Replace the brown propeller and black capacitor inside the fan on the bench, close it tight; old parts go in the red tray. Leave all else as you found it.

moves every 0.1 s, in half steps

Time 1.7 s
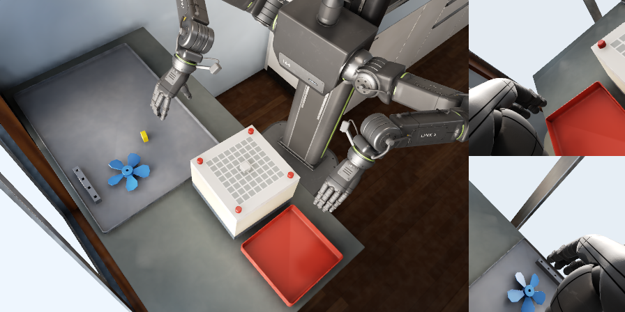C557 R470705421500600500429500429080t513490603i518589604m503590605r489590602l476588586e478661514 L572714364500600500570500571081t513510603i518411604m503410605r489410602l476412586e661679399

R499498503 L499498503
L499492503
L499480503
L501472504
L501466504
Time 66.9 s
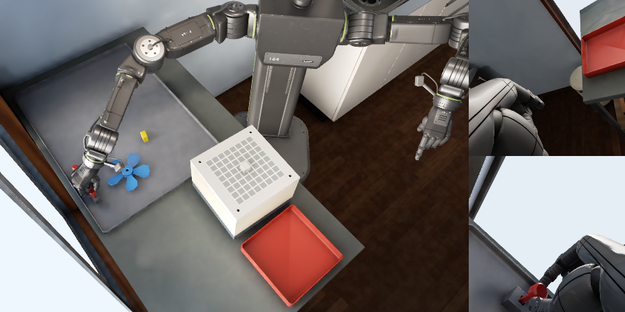C557 R404766385500600500426499433005t514527604i514552605m506538553r491536547l482535543e446705470 L637709399500600500531500595061t513511603i513411604m505464563r492467556l482467550e684682483

R502522501t500503499i500497499
R502522501t500499500i500501500
R500512502t500499500i500501500
R501492504t500498500i500501500
R501478504t500498500i500502500
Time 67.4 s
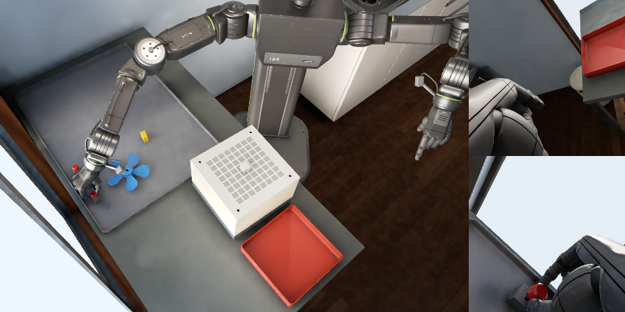C557 R404769385500600500426499433008t513525604i513554605m506538553r491536547l482535543e447706470 L637709399500600500531500595061t513511603i513411604m505464563r492467556l482467550e684682483

R501468504t500495500i500506500m500500501r500499501l500500501
R503462503t500493500i500508500m500499504r500500503l501498502
R507446503t499494500m500498506r500498505l500498504
R514430507500498500500t499496500i499503500m500499506r500499503l500499503e491462514
R528426514500486500500m499500505r500498503e481460533
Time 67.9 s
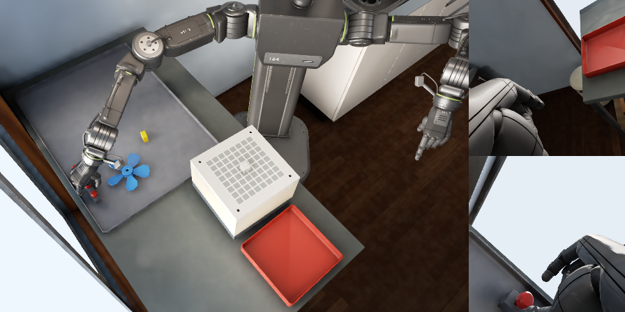C557 R404762385499600499426499433019t513518604i513562605m506536558r491535551l482533546e445702472 L637709399500600500531500595061t513511603i513411604m505464563r492467556l482467550e684682483

R542432523500474500500r500499503l501500501
R561440531500460500500m500500502l501500501
R574442536500454500500r500500502l500500501
R583442538502450500500l500500501
R587442539502448500500l500500501
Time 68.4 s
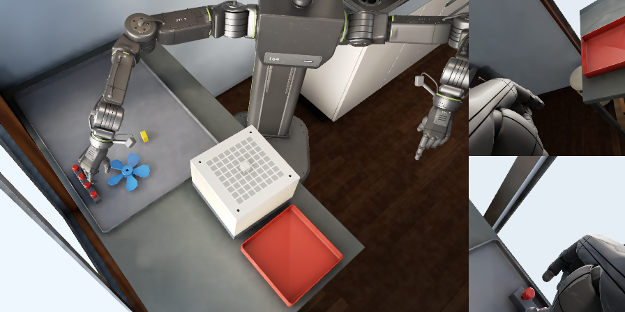C557 R414749390499600499441499419020t512516604i512562605m505536562r492533555l482533548e439697485 L637709399500600500531500595061t513511603i513411604m505464563r492467556l482467550e684682483

R590442541502448500500l500500501
R590442541501448498500l500500501
R588442543501448498500l500500501
R588442541501448498500l501500501
R588442541501448498500
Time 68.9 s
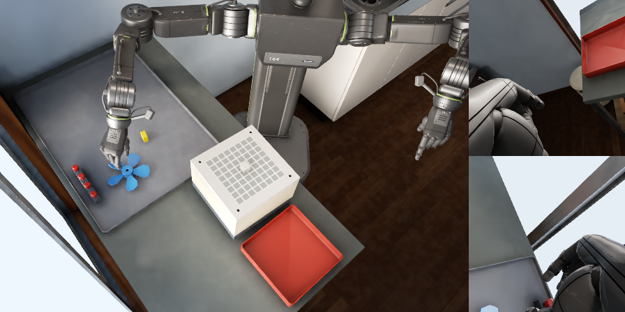C557 R433737398499600500476499403020t512516604i512562605m505536562r492533555l482533549e436698496 L637709399500600500531500595061t513511603i513411604m505464563r492467556l482467550e684682483

R588442541501448498500
R588442541500448498500
R585444540502448500500
R576450536502454500500
R565456530502462500500
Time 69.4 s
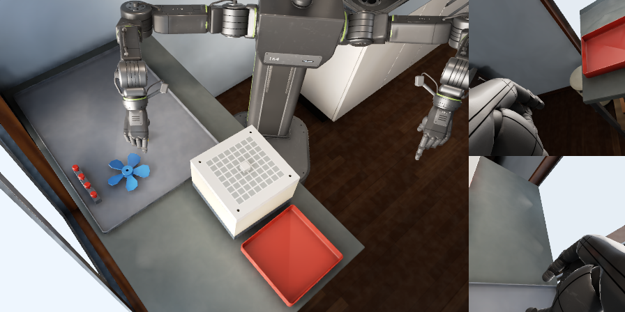C557 R450726405499600500510500400020t512516604i512562605m505536562r492533555l482533550e435698500 L637709399500600500531500595061t513511603i513411604m505464563r492467556l482467550e684682483

R544472521501474498500
hold
hold
hold
R500498502500500500500
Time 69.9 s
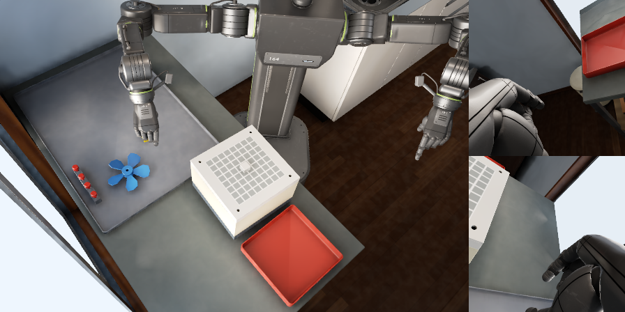C557 R455723408500600501521501402020t512516604i512562605m505536562r492533555l482533550e435697501 L637709399500600500531500595061t513511603i513411604m505464563r492467556l482467550e684682483

hold
B501501497
B502505490
B505510478
B508516465
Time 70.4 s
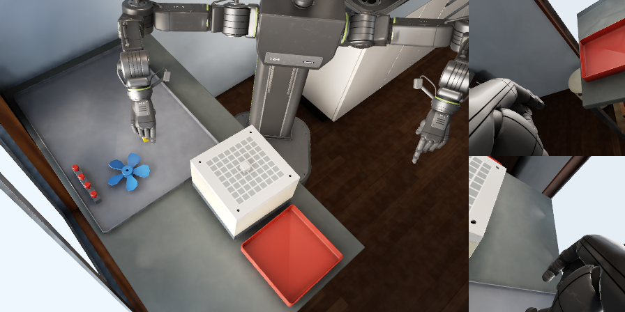C557 R452722411500600500517500401020t512516604i512562605m505536562r492533555l482533550e436697503 L634709395500600500535500594061t513511603i513411604m505464563r492467556l482467550e684682478

B511520454
B513525444
B516528436
B518531428
B519533423
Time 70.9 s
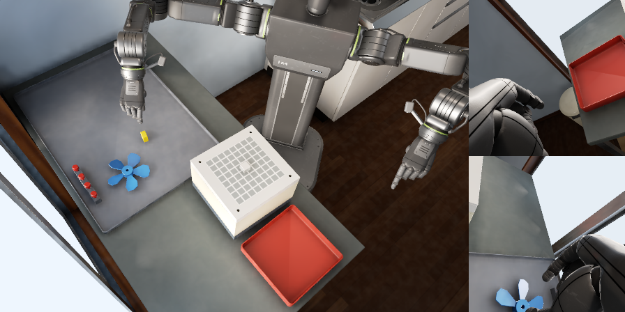C557 R442722429500600501494501400020t512516604i512562605m505536562r492533555l482533550e445697522 L616709373500600500555500584061t513511603i513411604m505464563r492467556l482467550e684682446

B520535420
B520535419
B520535419
B520534421
B519533425
